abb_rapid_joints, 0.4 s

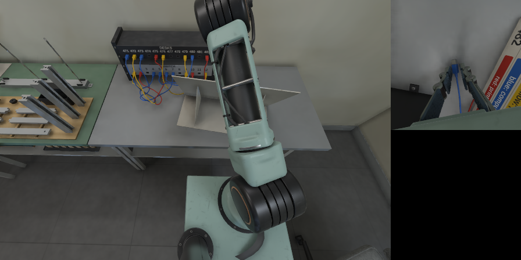R joints -21 55 -34 80 23 53 46, 616 -41 792, -1 -15 -99, -87 -48 8, 23. Torso joints 288. Base. Camera -14 137 1406, 49 1 -87, 3 -100 0
MoveAbsJ [-20.6,55.2,-33.5,79.8,22.9,53.0,46.2], vmax, fine, tool0;
g_MoveTo 23.0;
Set_torso [288.1];
Set_base [0.0,0.0,0.0];

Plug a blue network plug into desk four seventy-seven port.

MoveAbsJ [-20.8,54.9,-33.9,80.8,23.2,52.8,47.5], vmax, fine, tool0;
Set_base [0.1,0.0,0.0];
